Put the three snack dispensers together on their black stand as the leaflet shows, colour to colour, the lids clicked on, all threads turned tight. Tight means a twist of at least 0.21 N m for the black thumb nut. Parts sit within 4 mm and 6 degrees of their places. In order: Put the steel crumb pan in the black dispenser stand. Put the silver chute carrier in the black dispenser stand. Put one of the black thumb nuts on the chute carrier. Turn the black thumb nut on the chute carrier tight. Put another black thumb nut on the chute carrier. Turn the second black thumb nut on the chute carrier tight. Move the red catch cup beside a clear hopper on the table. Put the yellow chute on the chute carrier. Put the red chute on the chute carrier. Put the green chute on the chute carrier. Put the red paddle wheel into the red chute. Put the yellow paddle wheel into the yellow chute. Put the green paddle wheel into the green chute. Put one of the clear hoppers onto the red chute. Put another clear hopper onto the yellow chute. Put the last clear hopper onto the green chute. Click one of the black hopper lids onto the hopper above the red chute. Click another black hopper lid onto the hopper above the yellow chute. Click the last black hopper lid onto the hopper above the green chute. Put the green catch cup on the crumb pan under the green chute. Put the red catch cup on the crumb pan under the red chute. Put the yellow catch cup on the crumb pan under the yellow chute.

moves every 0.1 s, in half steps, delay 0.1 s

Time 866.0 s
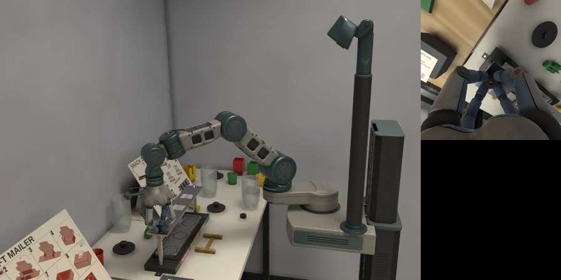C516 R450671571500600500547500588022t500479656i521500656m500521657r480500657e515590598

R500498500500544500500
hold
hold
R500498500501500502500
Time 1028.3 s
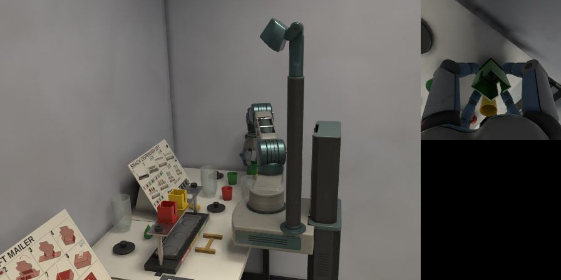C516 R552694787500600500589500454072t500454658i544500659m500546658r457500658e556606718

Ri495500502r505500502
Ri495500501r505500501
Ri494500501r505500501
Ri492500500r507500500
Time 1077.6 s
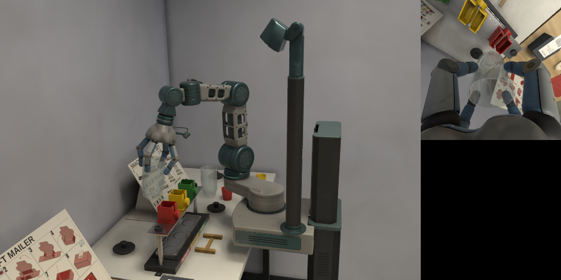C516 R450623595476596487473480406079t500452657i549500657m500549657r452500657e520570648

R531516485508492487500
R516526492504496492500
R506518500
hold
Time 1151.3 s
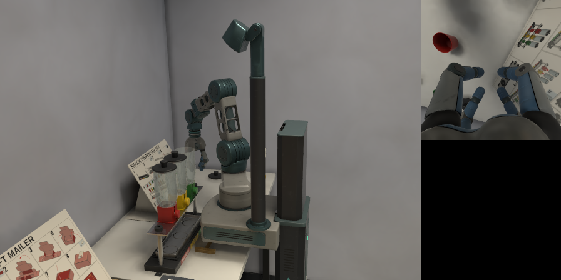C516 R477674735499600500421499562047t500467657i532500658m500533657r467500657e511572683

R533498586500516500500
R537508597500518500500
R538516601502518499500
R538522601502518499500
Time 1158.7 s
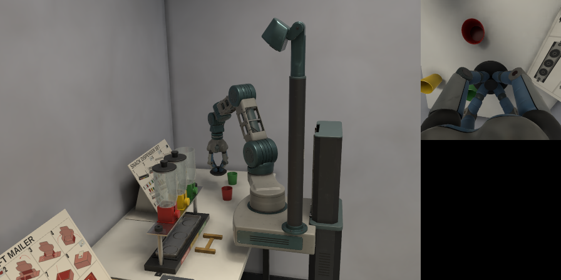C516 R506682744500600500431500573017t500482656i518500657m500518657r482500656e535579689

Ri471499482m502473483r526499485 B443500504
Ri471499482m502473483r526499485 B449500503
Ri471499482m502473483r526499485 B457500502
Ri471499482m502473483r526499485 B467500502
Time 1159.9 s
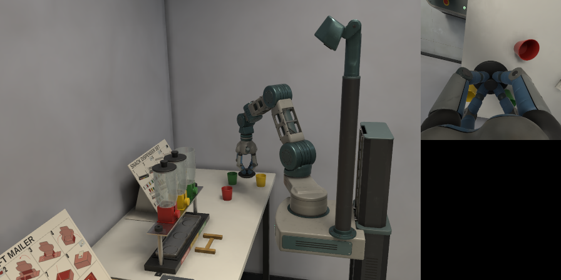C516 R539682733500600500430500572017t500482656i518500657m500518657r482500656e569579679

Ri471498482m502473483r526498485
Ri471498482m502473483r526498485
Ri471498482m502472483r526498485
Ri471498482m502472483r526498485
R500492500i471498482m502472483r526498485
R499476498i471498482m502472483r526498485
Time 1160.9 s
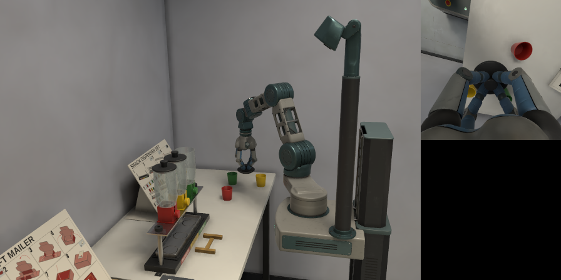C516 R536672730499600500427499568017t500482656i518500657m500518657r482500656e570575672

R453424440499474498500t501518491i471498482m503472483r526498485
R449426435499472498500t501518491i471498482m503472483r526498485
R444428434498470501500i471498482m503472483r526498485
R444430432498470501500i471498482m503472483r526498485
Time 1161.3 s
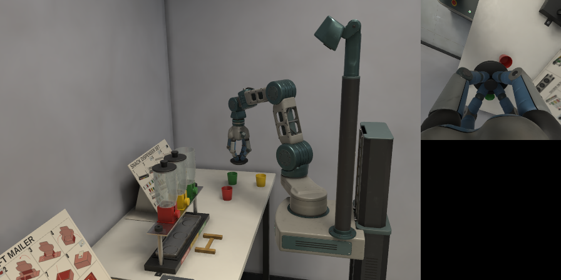C516 R527658719500600501417499555017t500482657i518500657m500518657r482500656e570572664

R443432430497470499500i470498482m503472483r526498485
R443432428499470498500i470498482m503472483r526498485
R443434428500468500500i470498482m503472483r526498485
R443436428498468501500i470498482m503472483r526498485
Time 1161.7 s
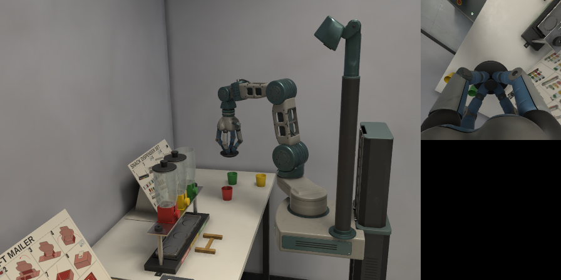C516 R516643704500600500406500535017t500482657i518500657m500518657r482500656e569571655

R440438427497468499500t501518490i470498481m503472482r526498485
R438442428499468498500t501518490i470498481m503472482r526498485
R439444425500468500500t501518490i470498481m503472482r525498485
R439444425500468500500t501518490i470498481m503472482r525498485e458500474
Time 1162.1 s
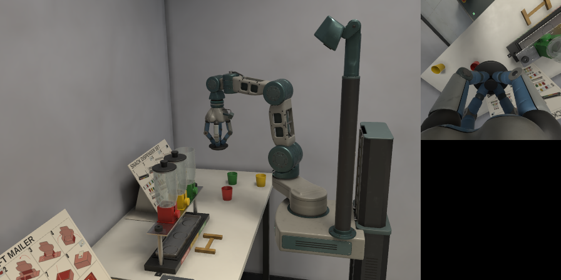C516 R503629688500600500401500512017t500482657i518500657m500518657r482500656e564570651

R439446425500466500500t501518490i470498481m503472482r525498485
R436448422500466500500t501518490i470498481m503472482r525498485
R438450421500466500500t501518490i470498481m503472482r525498485
R436456420497466499500t501518490i470498481m503473482r525498485
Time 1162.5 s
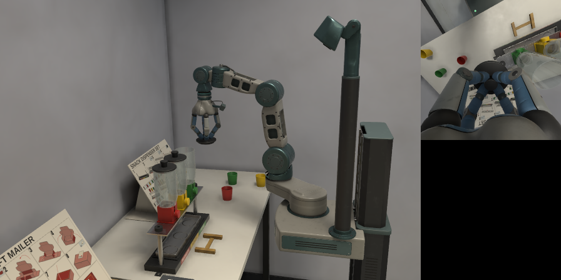C516 R488616670500600501401500484017t500482657i518500657m500518657r482500656e552571645

R433464419497466499500t501518490i470498481m503473482r525498485
R436472422500466500500t501518490i470498481m503473482r525498485
R446488432501470502500t501518490i470498481m503473482r525498485
R456508445500476500500t501518490i470498481m503473482r525498485
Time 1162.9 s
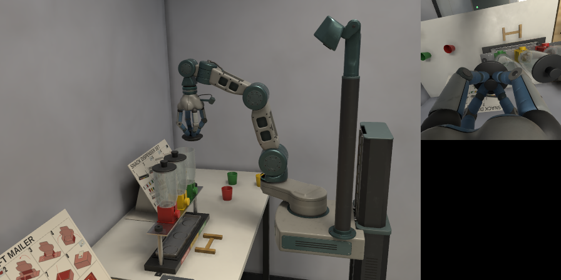C516 R476609654500600500407500462017t500482657i518500657m500518657r482500656e541572641

R469524464498484501500t501518490i470498481m503473482r525498485
R484532482498492501500t501518490i470498481m503473482r525498485
R496528495t501518490i470498481m503473482r525498485
R500514500t501518490i470498481m503473482r525498485
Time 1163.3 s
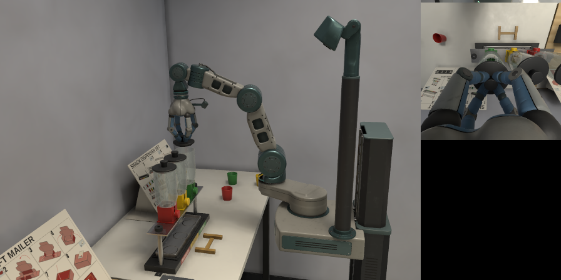C516 R469613646500600500413500450017t500482657i518500657m500518657r482500656e536573638

Rt501518490i470498481m503473482r525498485
Rt501518490i470498481m503473482r525498485
Rt501518490i470498481m503473482r525498485
R502502499i470498481m503473483r525498486
R502504499i470498481m503473483r525498486
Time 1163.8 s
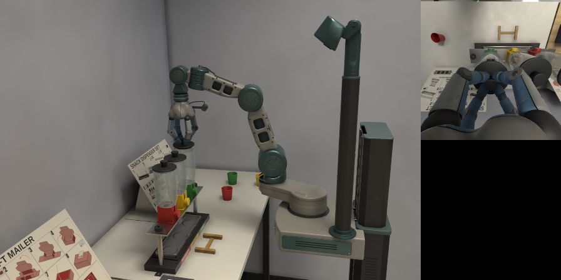C516 R469615646500600500413500451017t500482657i518500657m500518657r482500656e537573638

R504506499i470498481m503473483r525498486
R504506499501500502500i470498481m503473483r525498486
R502508499i470498481m503473483r525498486
R502508499i470498481m503473483r525498486
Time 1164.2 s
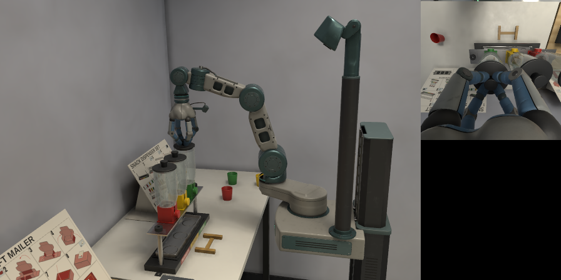C516 R470616645500600500413500450017t500482657i518500657m500518657r482500656e539573638

R500510500t501518491i470498481m503473483r525497486
R500508500t501518491i470498481m503473483r525497486
R500508500i470498481m503473483r525497486
R500508500t501518490i470498481m503473483r525497486
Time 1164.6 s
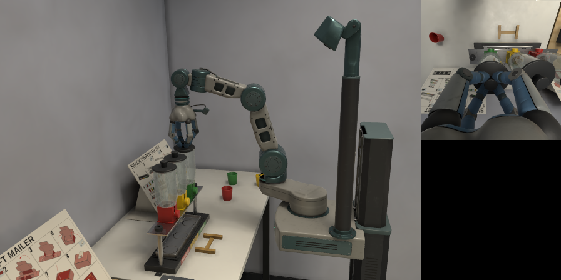C516 R470618645499600500413499451017t500482657i518500657m500518657r482500656e540572638

R500508500t501518490i470498481m503473483r525497486
R500510500t501518490i470498481m503473483r524497486
R500514500t501518490i470498481m503473483r524497486
R500518500t501518491i470497481m503473483r525497486
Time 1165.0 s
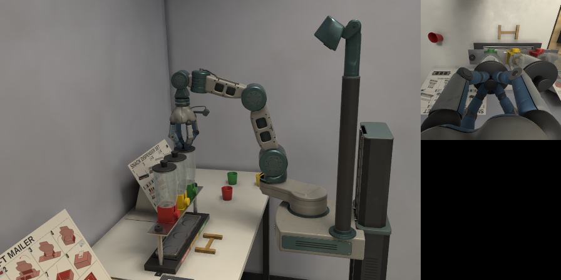C516 R470619645499600500413499450017t500482657i517500657m500518657r482500656e540572639

R498520501t501518491i470497481m503473483r524497486
R498524501t500519490i471500482r527500483
R496526501
R498528501
R496530501
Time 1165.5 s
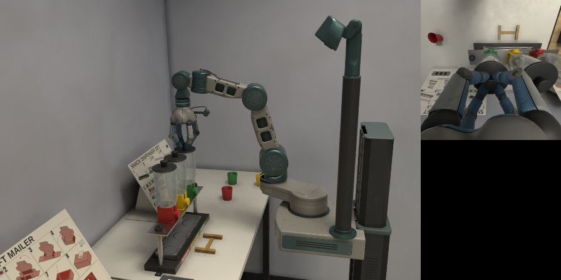C516 R470620645499600500413499450017t500482657i517500657m500518657r482500656e540572639

hold
R496528501
R498520501
R498514501
R498506501
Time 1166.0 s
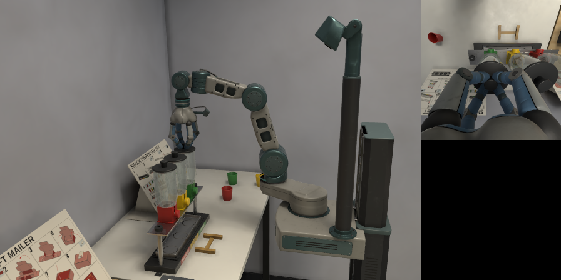C516 R470620645499600500413499450017t500482657i517500657m500518657r482500656e540572638

R498500501
R498494501
R500490500
R500488500
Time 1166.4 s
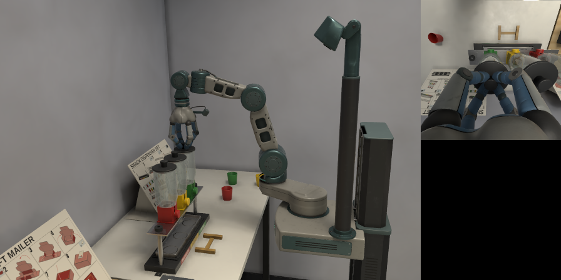C516 R470619645500600500413500450017t500482657i518500657m500518657r482500656e540573638

R500490500
hold
hold
hold
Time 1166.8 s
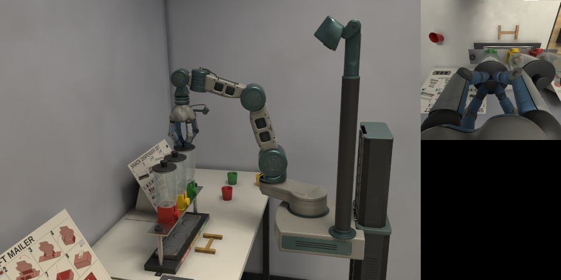C516 R470618645499600500413499450017t500482657i518500657m500518657r482500656e539572638

R503504501
R503508501
R500506500
R500504500
hold
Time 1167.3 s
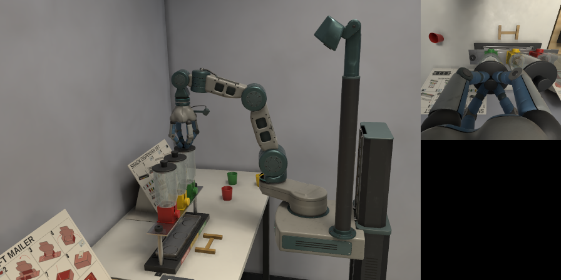C516 R470619646499600500413499451017t500482657i518500657m500518657r482500656e540572638

hold
R500500500
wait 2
Rt500514492i477500487m500479488r521500488
Rt500505498i492500497m500493497r507500497
Rt500499500i501500500m500501500r499500500
Rt500497500i503500500m500503500r497500500
Rt500495500i505500500m500505500r495500500
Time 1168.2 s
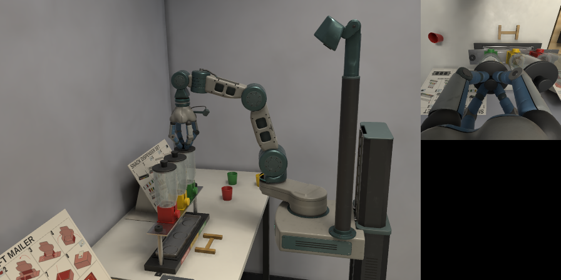C516 R470619646499600500413499450019t500481657i518500657m500519657r481500657e540572638

Rt500486500i514500500m500514500r486500500
Rt500485500i516500500m500515500r485500500
Rt500491500i510500500m500509500r491500500
Rt500498500i503500500m500502500r498500500
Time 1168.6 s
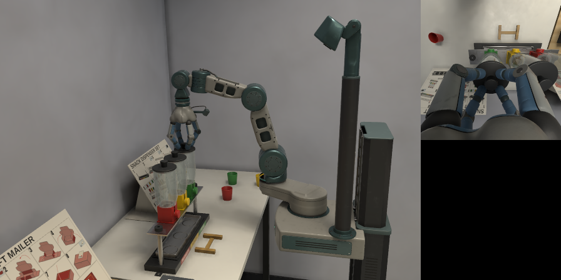C516 R470619646499600500413499451043t500469657i530500657m500531657r470500657e540572638

Rt500502500
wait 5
R500498500
R500496500
hold
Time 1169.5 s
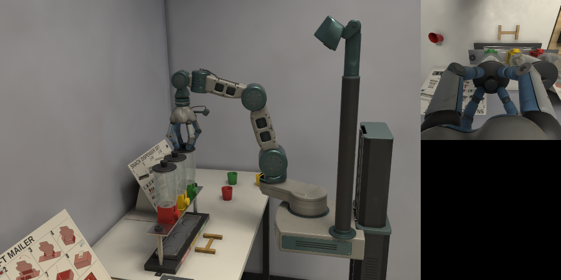C516 R470619646499600500413499451046t500468657i533500657m500533657r467500657e540572638

hold
hold
R500496500
R500490500
R500482500
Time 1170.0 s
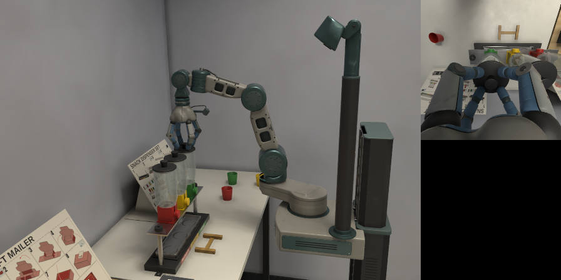C516 R470618646499600500413499450046t500468657i533500657m500533657r467500657e540572638

R500478500
R500472500
R500470500
R500480500
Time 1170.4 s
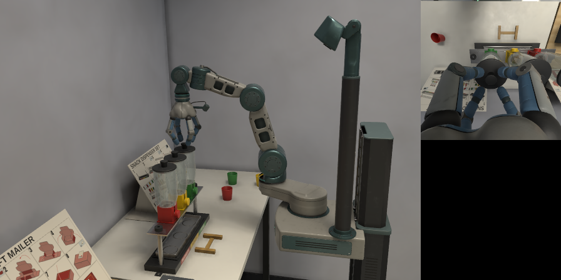C516 R470613646499600500413499451046t500468657i533500657m500533657r467500657e538573638

R500494500
hold
hold
Rt500492500i504500500m500505500r503500501
Rr508500497
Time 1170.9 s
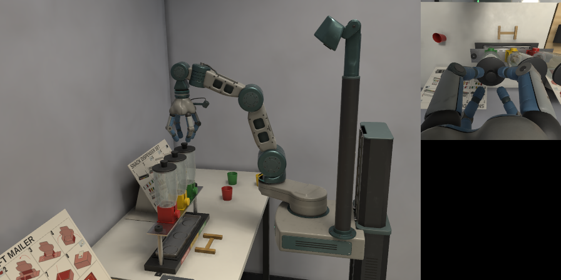C516 R470611646499600500413499450046t500468657i533500657m500533657r468500657e537573638

Rt500492500i504500500r508500497
Rt500491500i505500500m500505500r507500497
Ri505500500m500505500r507500497
Ri505500500m500505500r507500497
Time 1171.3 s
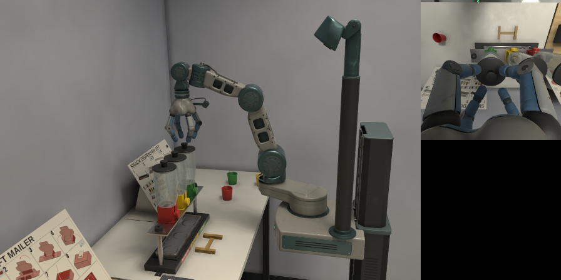C516 R470611646499600500413499450061t500458657i537500657m500538657r475500655e537573638

Ri505500500m500506500r507500497
Ri504500500m500506500r507500496
Ri503500500r507500496
Rr507500496
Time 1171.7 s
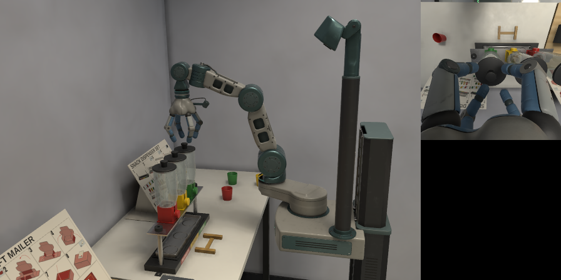C516 R470611646499600500413499450073t500453657i543500657m500545657r483500651e537573638

Rr507500496
Rr507500496
Rr506500496
Rr506500496
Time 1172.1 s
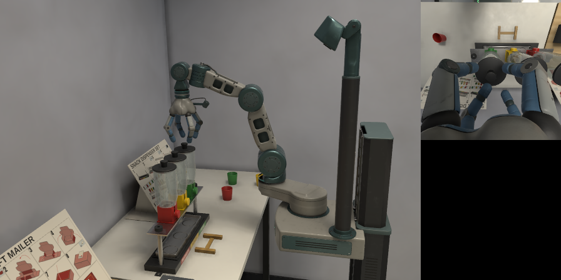C516 R470611646499600500413499450075t500453657i545500658m500547657r491500646e537573638

Rr506500495
Rr506500495
Rr506500495
Rr506500495
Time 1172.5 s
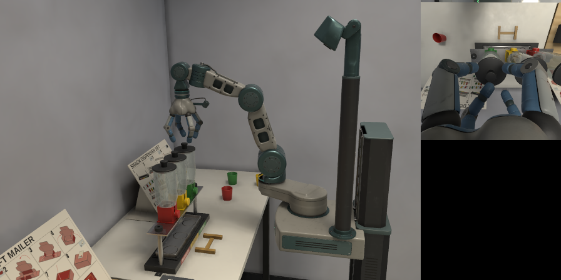C516 R470611646499600500413499450075t500453657i545500658m500547657r498500641e537573638

Rr506500495
Rr505500495
Rr505500495
Ri496500500r505500494
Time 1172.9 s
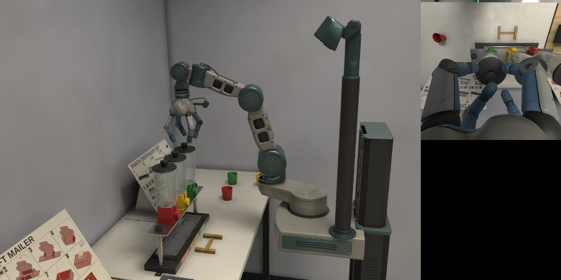C516 R470611646499600500413499450075t500453657i545500658m500547657r504500636e537573638

Ri497500501r505500494
Ri492500498r505500494
Ri492500498r505500494
Ri492500498r504500494
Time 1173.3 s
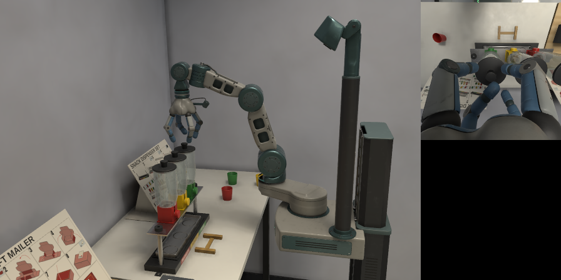C516 R470611646499600500413499450075t500453657i541500658m500547657r510500629e537573638

Ri492500498r504500494
Ri493500498r504500494
Ri493500497r504500494
Ri493500497r504500494
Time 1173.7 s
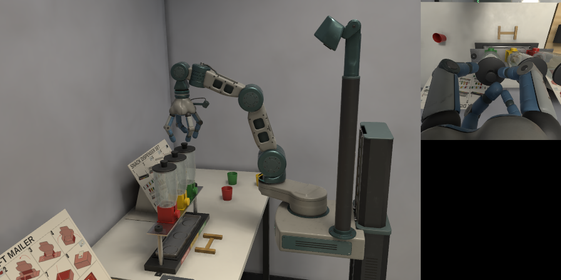C516 R470611646499600500413499450075t500453657i532500655m500547657r515500622e537573638

Ri493500497r504500494
Ri493500497r503500494
Ri493500497r503500494
Ri493500497r503500494
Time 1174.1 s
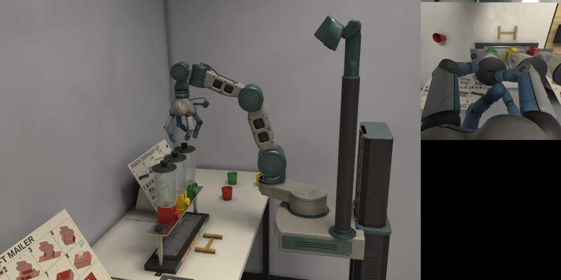C516 R470611646499600500413499450075t500453657i523500651m500547657r520500615e537573638

R500498500i493500496r503500493
R500486500i493500496r503500493
R500472500i493500496r502500494
R500466500i494500496r501500495
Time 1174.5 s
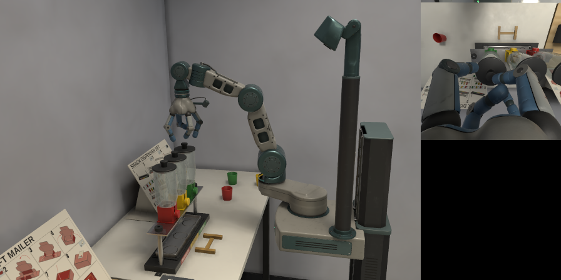C516 R470610646499600500413499451075t500453657i516500648m500547657r523500608e537573638

R500468500i494500496r501500496
R500480500i494500496r500500496
Ri494500495
Ri494500495r500500497
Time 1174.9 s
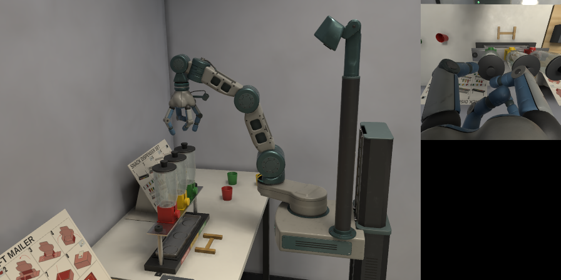C516 R470604646499600500413499451075t500453657i508500642m500547657r524500602e533574637

Ri494500495r500500497
Ri494500495
R497502503500502500500i495500495
R491508511501510504500i495500495e502504512
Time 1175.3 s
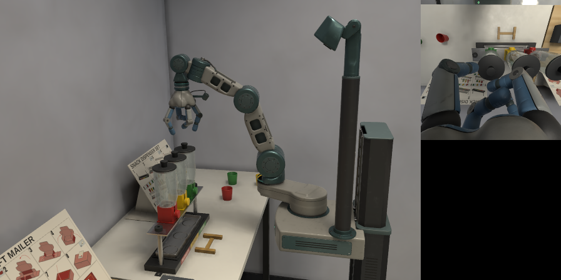C516 R470604646499600500413499451075t500453657i501500637m500547657r524500599e533574637

R483516525501522508500i495500495e508502518
R478522541498534513500i495500495e512502523
R470528556497544518500i495500494e518502528
R465536573499556522500i495500494e523502532
